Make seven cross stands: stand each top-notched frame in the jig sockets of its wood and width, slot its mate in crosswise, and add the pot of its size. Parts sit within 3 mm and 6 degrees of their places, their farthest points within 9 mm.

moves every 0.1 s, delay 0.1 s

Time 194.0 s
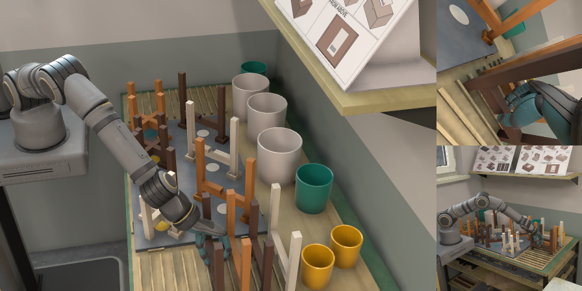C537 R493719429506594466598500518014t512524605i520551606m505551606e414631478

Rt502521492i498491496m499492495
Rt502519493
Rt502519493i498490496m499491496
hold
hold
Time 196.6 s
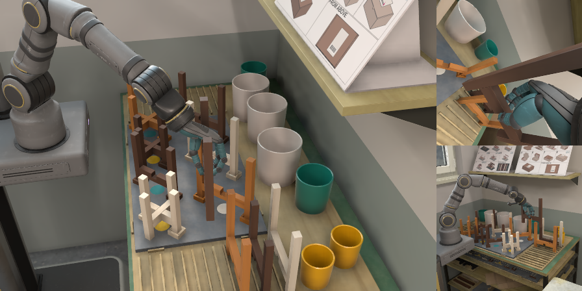C537 R490669452502593463600500506011t512527604i520551605m505551605e403603506

R497477562500510500500
R497482564499510501500
R497486565499510501500
R497489566499511500500
R497492566499511500500
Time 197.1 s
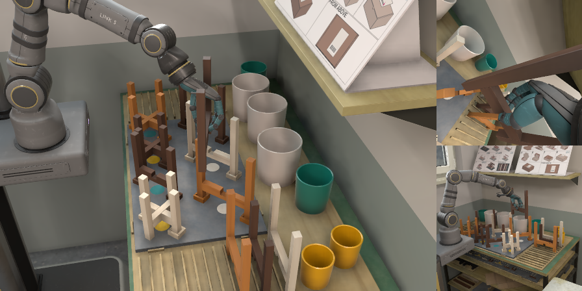C537 R488660483495593462599501490011t512527604i520551605m505551605e391596521

R498494566499511500500
R498496566499510500500
R498497566500510500500
R497498566500510500500
R497499566500511501500
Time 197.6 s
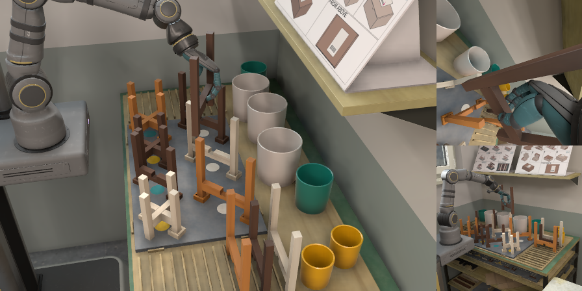C537 R487658509490592462597500476011t512527604i520551605m505551605e389596526

R497499566499511501500
R497499566499511500500e515510529
R497499566499510500500
R497499566499510500500
R497500565499510501500
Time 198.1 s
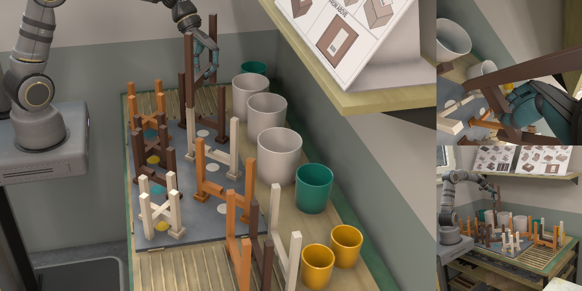C537 R486657539484592463592500460011t512527604i520551605m505551605e395599536

R497508562500510500500
R497519559500509500500
R497534550500508500500
R498547540500506500500
R499556528500505500500
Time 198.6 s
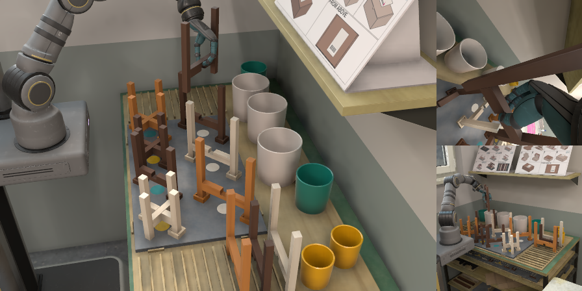C537 R485668567478591465584500447011t512527604i520551605m505551605e406612554

R499561520500503500500
R500563512500502500500
R500563508500501500500
R500556503
R500548502
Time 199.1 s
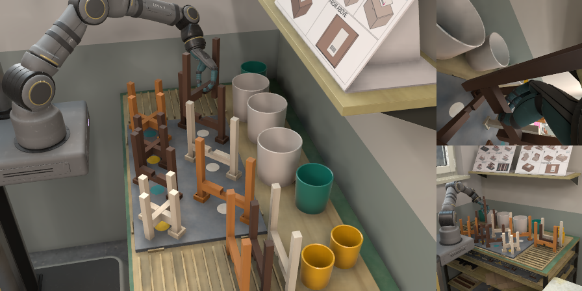C537 R485693574477591465583500444011t512527604i520551605m505551605e410622561

R500534500
R500522499
R500510499
hold
hold
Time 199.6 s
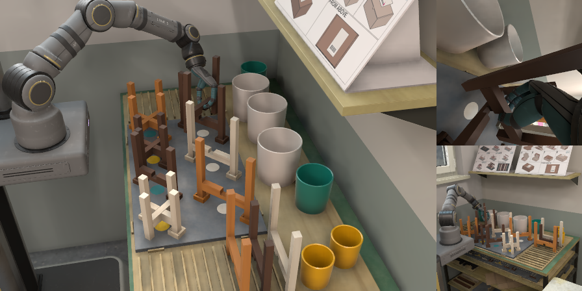C537 R484706574477591465583500444011t512527604i520551605m505551605e413628564

hold
hold
hold
R501499498
hold
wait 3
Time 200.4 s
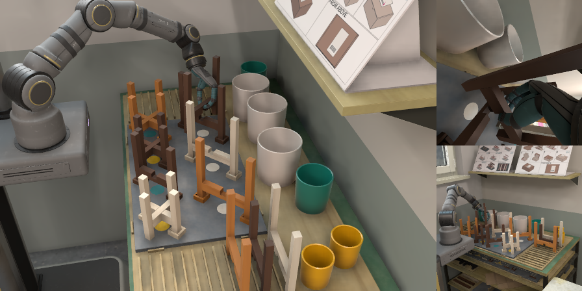C537 R485705574477591466583500444011t512527604i520551605m505551605e413628564

R500501499501501500500
R499503498503501499500
R499505498504501498500
R499506498504501498500
R500507499
R500507499502501499500
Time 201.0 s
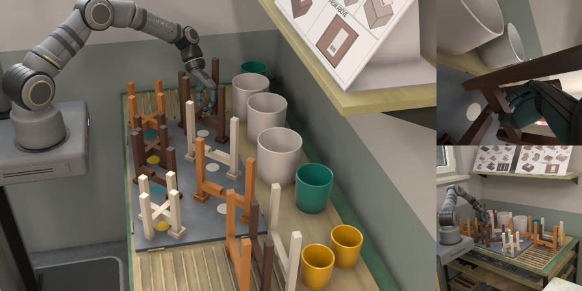C537 R484708574478593470582500442011t512527604i520551605m505551605e412627563

hold
hold
hold
R501500499
R501502500499500500500
R501503500
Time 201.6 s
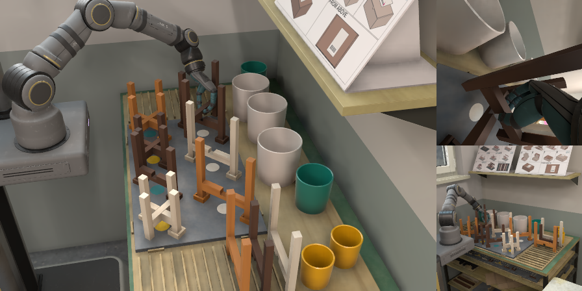C537 R484709574479593471581501442011t512527604i520551605m505551605e412627564

R500504500
R500503499
R500504498
R500504499
R500505499
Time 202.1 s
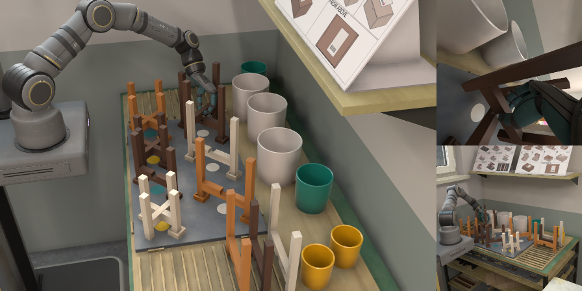C537 R485711574479593470581500442011t512527604i520551605m505551605e413629564

hold
hold
hold
Rt502515495i499492498m500493498
Rt501505498i500497499m500498499
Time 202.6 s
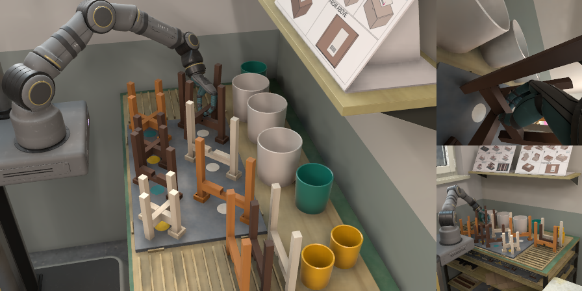C537 R485712574479593470581500442011t511527604i520551605m505551605e413629564

Rt500499500i500501500m500501500
Rt500498500
Rt500498500i500502500m500501500
Rt500498500i500502500m500502500
R500500499t501496500i500505500m500504499
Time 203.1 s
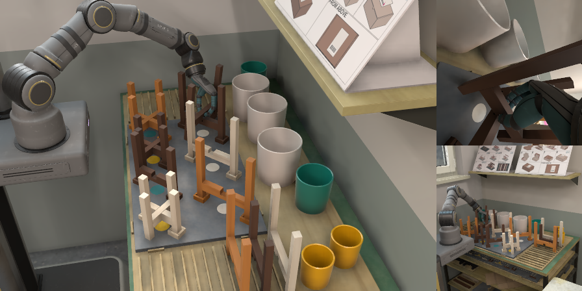C537 R484712574479593470581500442016t511524604i520553605m505554606e413629565

Rm500504499
hold
Rt501499500
R500498499
R500494499
R500488499501500500500
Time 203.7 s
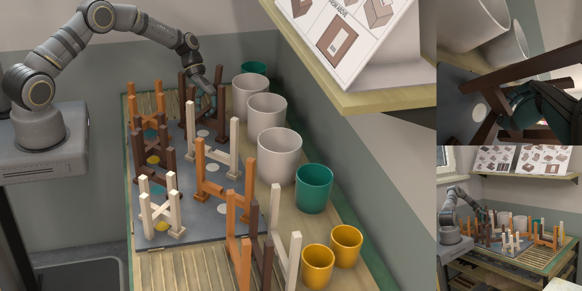C537 R484712574479593470581500442024t512521604i520557605m505558605e413629565

R499482499504500500500
R498480499508501501500
R497483498511501502500
R496489498513501502500
R496494498513501502500
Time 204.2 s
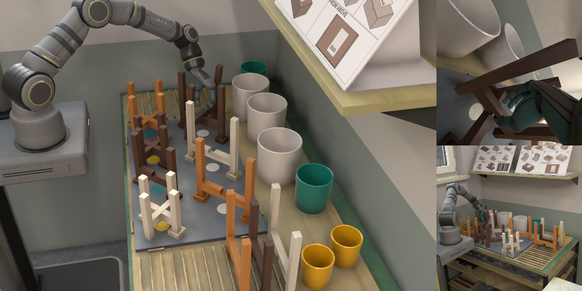C537 R483705574477595479581507442024t512521604i520557605m505558605e411621560

R496497498514501502500
R496499498513501503500
R496500498514502503500
R496500499513502502500
R496500499513502502500
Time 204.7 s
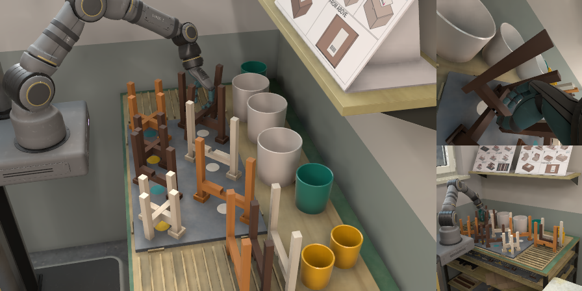C537 R482704574475597498580520443024t512521604i520557605m505558605e411616554

R496500498513501502500
R497500498512501502500
R498501498510501502500
R498501499506501501500
hold
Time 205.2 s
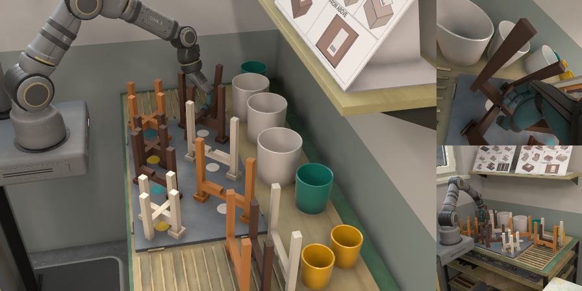C537 R480705575472595517578532446024t512521604i520557605m505558605e410612548

R500500499501500500500
hold
hold
hold
R499502499
R499505498
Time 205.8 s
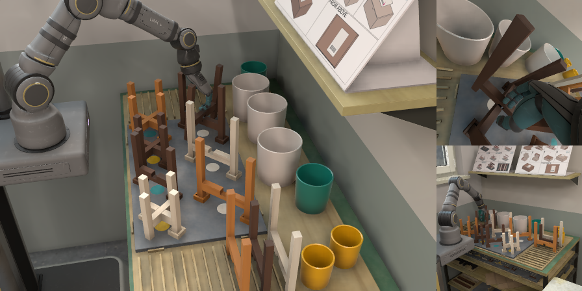C537 R480705575472594519578534447024t512521604i520557605m505558605e410612547

R499507498
R500507499
R500508499
R499509500i500501500
R499510500
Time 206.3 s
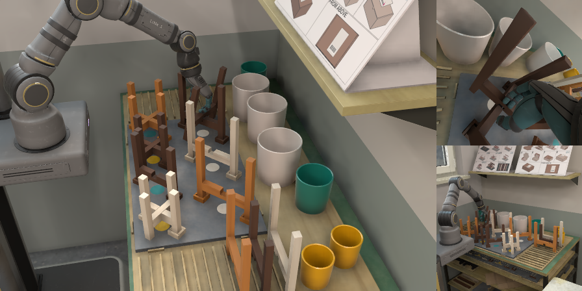C537 R480707574472594519578534447024t512521604i520557605m505558605e411612548

R499510500m501500501
hold
Ri500503501
hold
Ri501505502m500503502
R498505501
R498506501i501506502
R497508502m500504501
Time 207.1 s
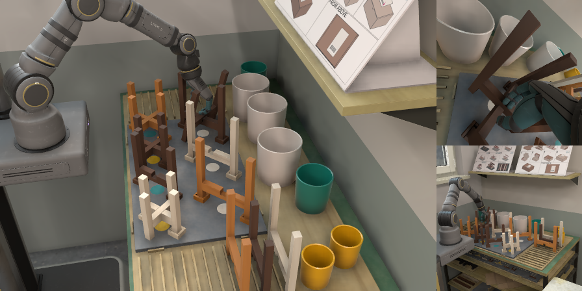C537 R480709574473594519578533447022t512521604i520555605m505556605e411613548

R496511502i501507501
R495513503
R494514503i501508501m500504502
R494514504m500505502
Ri501509502m500506503
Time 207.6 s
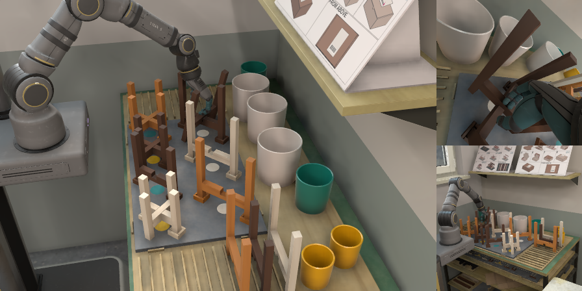C537 R480709574474595519578532446022t512521604i520555604m505556604e411613549

Ri501510502
Ri502510503
R495513503i502510503m501506503
Ri502508502
R499505500
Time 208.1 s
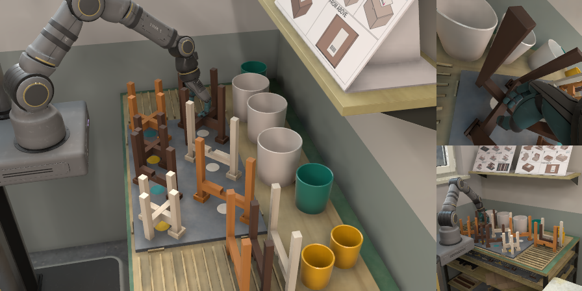C537 R479711575473594519578533446025t512521604i520558606m505559606e411614550

R499499500
R499490500
R501472497m500502501
R502454493500499501500i500500499m500498499
R503442486500497500500i499494499m499496499
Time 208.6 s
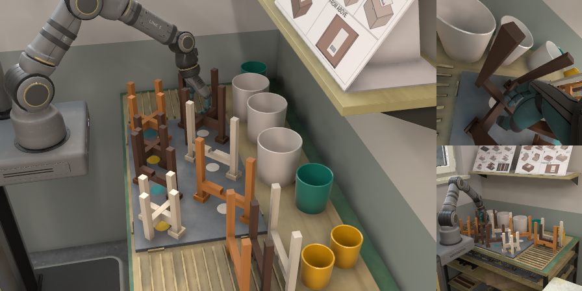C537 R479703574472594519578534447029t512521604i521565607m506561607e409610547

R504439478499496499500i499493498m499497498
R507443467497494498500i499495499m500498499
R509449458496493498500
R511460449495491498500
R512470443495491497500
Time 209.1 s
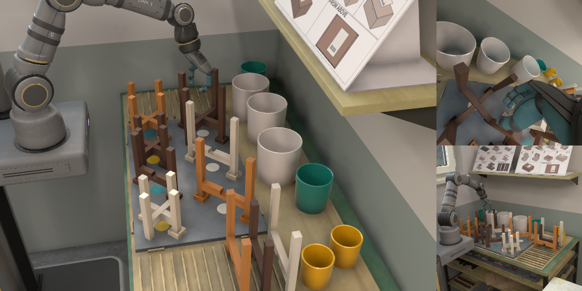C537 R481681562473595514582530452024t512521604i520558605m506558605e402603539

R513481438494490497500
R513489435494489496500
R513496434494489497500
R513500434494489496500
R514502434494489496500
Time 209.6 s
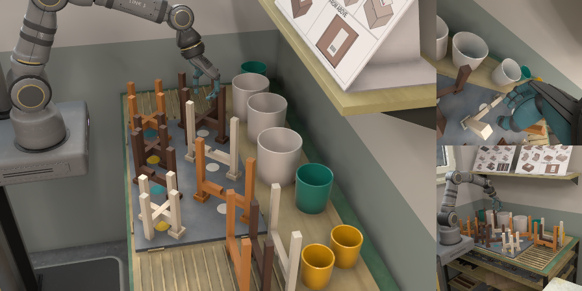C537 R487674531477597500591521465024t512521604i520557605m506558605e398599529

R514502434494489496500
R513502434494489496500
R513502434494489496500
R513502434494489496500
R514502434494489496500
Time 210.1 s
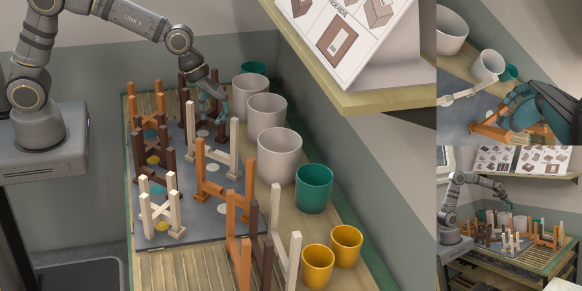C537 R492675504483598489597514478024t512521604i520557605m506558605e400600523

R514502434494489496500
R513502434494489496500
R513503434494488496500
R513503434494488496500
R513503434494489496500
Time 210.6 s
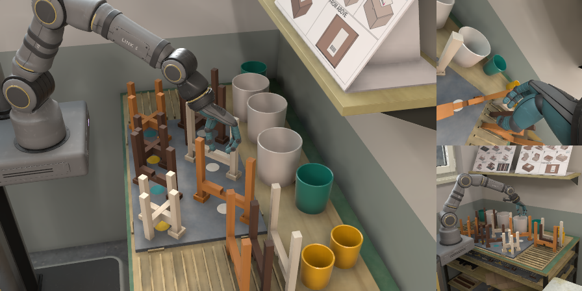C537 R498676474492597478600507494024t512521604i520557605m506558605e406603513

R513503435494489496500
R513504435494489496500
R512504436494489496500
R511504442494490496500
R509504451495491497500
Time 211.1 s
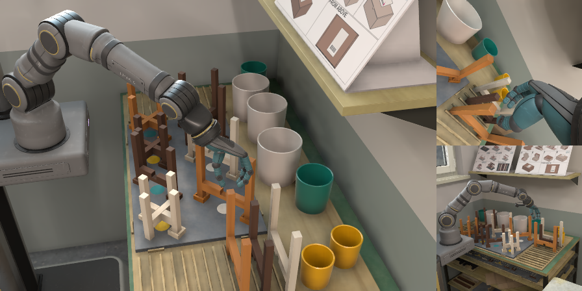C537 R503677444501595469599502511024t512521604i520557605m506558605e412613496

R507504466497494498500
R504504478498496498500
R502503490
R501501496
hold
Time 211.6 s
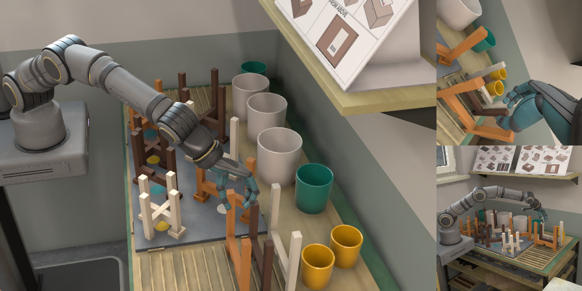C537 R506679432507594466598500519024t512521604i520557605m506558605e415623486

hold
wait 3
R500500502
hold
hold
hold
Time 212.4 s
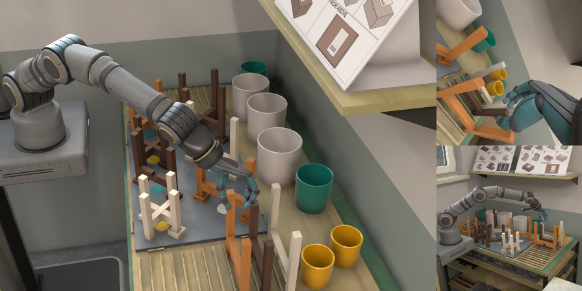C537 R506679432507594466598500518024t512521604i520557605m506558605e415623486

R501500500
hold
R501501500
R500506500
R500514500
R500529501
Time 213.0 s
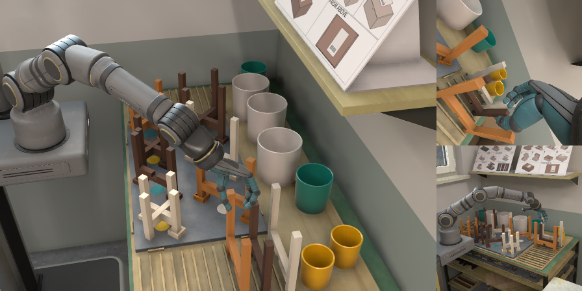C537 R506680432507594466598500518024t512521604i520557605m506558605e415623486

R500542501
R500554501
R500558500
R501558500
R500553500
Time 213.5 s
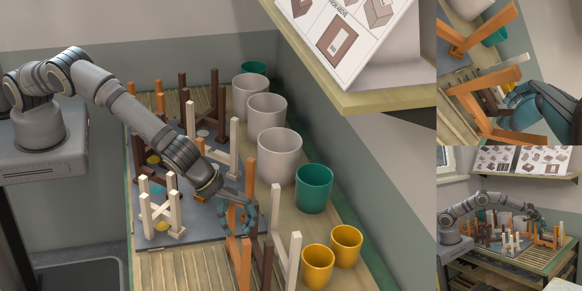C537 R506701432507594466598500518024t512521604i520557605m506558605e416629483

R500543500
R500533500
R500523500
R500516501
R500509501
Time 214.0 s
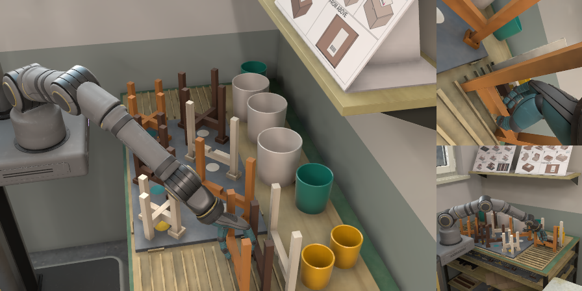C537 R506718432507594466598500518024t512521604i520557605m506558605e419638479

hold
hold
Rt500501500i500498500m500497500
Rt500503500i500496500m500495500
Rt500504500i500496500m500495500
Rt500504500i500496500m500495500
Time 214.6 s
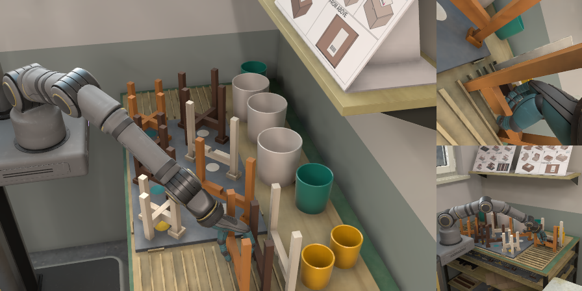C537 R506719432507594466598500518020t512522604i520555605m506555605e419639478

Rt500504500i500496500m500495500
Rt500503500i500495500m500495500
Rt500499500i500495500m499500500
Rt500503499i500499499m499497498
Rt501512497i499497498m499495497
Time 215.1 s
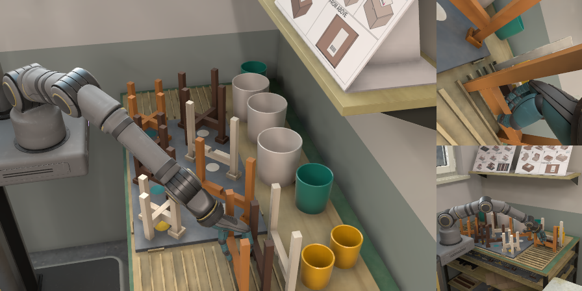C537 R506719432507594466598500518014t512524605i520550606m506551606e419639478

Rt502519494i498494497m500492496
Rt502520493i498492497m500491496
hold
Rt502518494
hold
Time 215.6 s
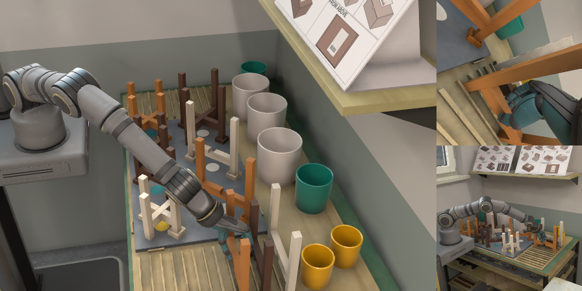C537 R506719432507594466598500519011t513526604i520551605m506550605e419639478

hold
R500494500
R499487500
R497476499
R494467499
R495454500
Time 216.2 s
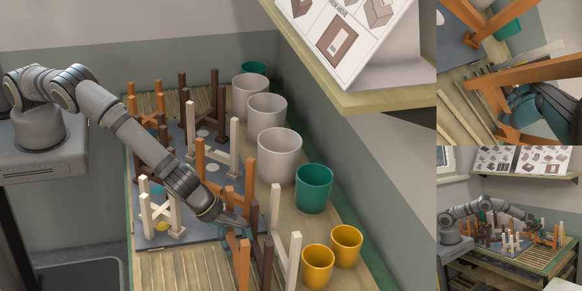C537 R505713432507594466598500519012t513526604i520551605m506550605e417635479

R497443502500501501500
R499435505500502501500
R500432509499504500500
R500432515499506500500
R499434520499508500500
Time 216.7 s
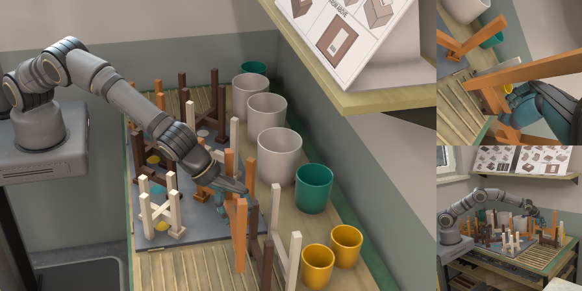C537 R504685434505593465599500514012t513526604i520551605m506550605e414621487

R499439530499512501500
R498446539499516501500
R498459548499520501500
R497472553498522501500
R498486555498523500500
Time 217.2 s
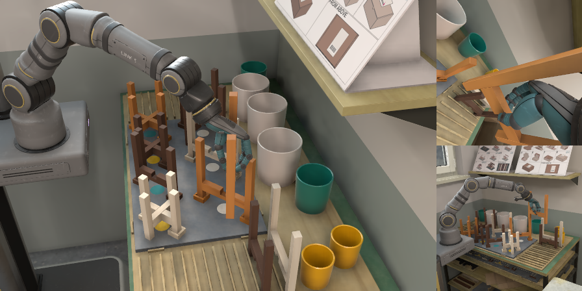C537 R503665449497593463600501493012t513526604i520551605m506550605e412610502

R498498556498523500500
R498511556498524500500
R497522554498523501500
R498536549498521501500
R498547542498518501500
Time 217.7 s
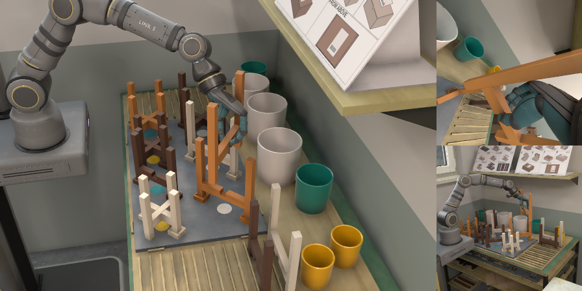C537 R502667474483592464591501459012t513526604i520551605m506550605e412606523

R499558532499514500500
R500561523499510500500
R499559513
R499551506500503500500
R499537502
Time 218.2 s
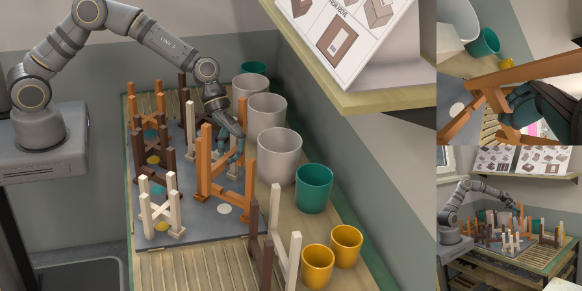C537 R501692486476591466583500444012t513526604i520551605m506550605e420615535

R500524500
R501512500
hold
R500500500
hold
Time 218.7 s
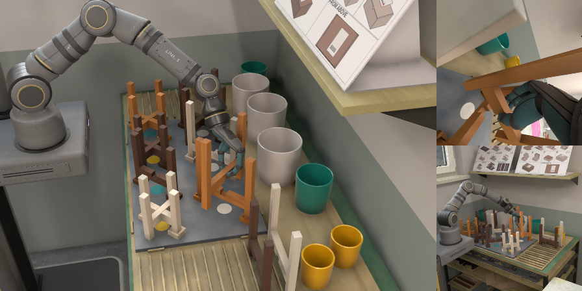C537 R501701486476591466582500443012t513526604i520551605m506550605e424620537

hold
hold
Rt500518494i499493498m499490496
R500499499
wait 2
R500504499501498499500
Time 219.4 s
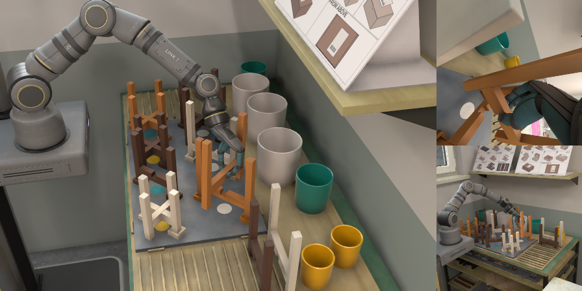C537 R501701486476591466582500443012t512527604i520551605m506551606e424620537

R500510499502497498500
R500516498502497498500
R500519499
R500517499
R500513500
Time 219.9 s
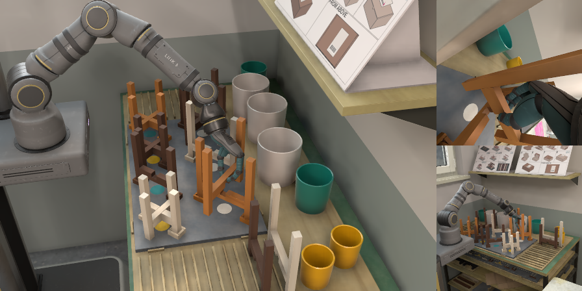C537 R501706485479592467584500446012t512527604i520551605m506551606e425621537

hold
R500502500
hold
hold
R500501500500501499500
R500502500499502499500
